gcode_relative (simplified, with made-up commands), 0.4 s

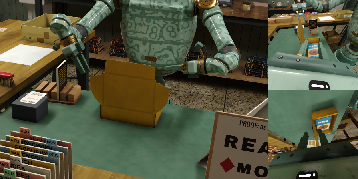R 575 -200 225, -1 50 -87, -100 0 1, 35. L 529 163 268, -15 -95 -27, -95 22 -23, 35. Base. Camera 2016 378 839, -88 -22 -41, -26 96 5

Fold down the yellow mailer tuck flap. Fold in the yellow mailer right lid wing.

T1 G91 G1 X0.8 Y0.6 Z-0.4
T2 G91 G1 X31.0 Y-8.9 Z6.3 A-11.1 B12.3 C7.4 S34.5
